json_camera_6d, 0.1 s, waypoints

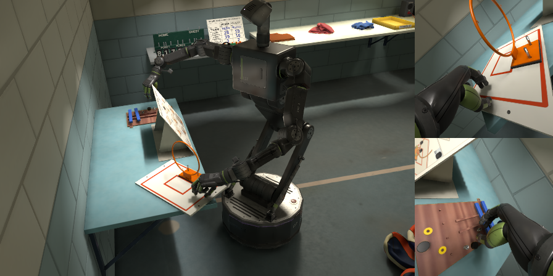R -358 -267 2260, -5 86 51, -58 39 -71, 21, tips 15 29 124, 24 65 125, 6 65 125, -10 40 66, -21 39 59. L -26 240 1536, -36 79 50, 93 36 10, 29, tips 15 -25 124, 24 -69 125, 6 -70 125, -10 -40 66, -22 -39 59. Base. Camera 1724, -6 -86 -51
{"right": {"position": [-0.358, -0.267, 2.260], "rotation": [0.811, 0.333, -0.480, -0.582, 0.389, -0.714], "gripper": 0.021, "thumb": [0.015, 0.029, 0.124], "index": [0.024, 0.065, 0.125], "middle": [0.006, 0.065, 0.125], "ring": [-0.010, 0.040, 0.066], "little": [-0.021, 0.039, 0.059]}, "left": {"position": [-0.026, 0.240, 1.536], "rotation": [0.099, -0.502, 0.859, 0.929, 0.356, 0.102], "gripper": 0.029, "thumb": [0.015, -0.025, 0.124], "index": [0.024, -0.069, 0.125], "middle": [0.006, -0.070, 0.125], "ring": [-0.010, -0.040, 0.066], "little": [-0.022, -0.039, 0.059]}, "base": [0.000, 0.000, 0.000]}

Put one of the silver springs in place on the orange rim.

{"right": {"position": [-0.355, -0.246, 2.314], "rotation": [0.791, 0.274, -0.546, -0.609, 0.429, -0.667], "gripper": 0.021, "thumb": [0.015, 0.030, 0.124], "index": [0.024, 0.065, 0.126], "middle": [0.006, 0.064, 0.125], "ring": [-0.010, 0.040, 0.066], "little": [-0.021, 0.039, 0.059]}, "left": {"position": [-0.023, 0.247, 1.541], "rotation": [0.108, -0.502, 0.858, 0.929, 0.358, 0.092], "gripper": 0.042, "thumb": [0.017, -0.013, 0.126], "index": [0.024, -0.069, 0.125], "middle": [0.006, -0.070, 0.125], "ring": [-0.010, -0.040, 0.066], "little": [-0.021, -0.039, 0.060]}, "base": [0.000, 0.000, 0.000]}
